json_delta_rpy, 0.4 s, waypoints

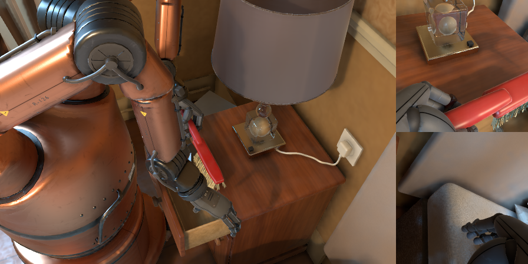R 428 27 731, 0 0 -100, 100 0 0, 81, tips 13 -10 103, 18 89 104, 3 90 105, -11 90 102. L 240 308 618, 20 -73 -65, -67 -59 45, 0, tips 12 -31 103, 17 -46 104, 4 -37 103, -10 -39 102. Camera 552 -374 1550, -25 58 -77, 92 40 0

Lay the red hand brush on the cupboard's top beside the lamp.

{"right": {"position": {"x": -0.2, "y": 0.0, "z": 0.0}}, "left": {"position": {"x": 38.0, "y": 40.3, "z": 4.7}, "rotation": {"roll": -1.5, "pitch": 0.9, "yaw": 0.1}, "thumb": {"thumb_x": 1.2, "thumb_y": -12.9, "thumb_z": -4.5}, "index": {"index_x": -0.7, "index_y": 11.5, "index_z": -4.3}, "middle": {"middle_x": -0.1, "middle_y": 2.5, "middle_z": -1.5}, "ring": {"ring_x": 0.0, "ring_y": 0.1, "ring_z": 0.0}}}
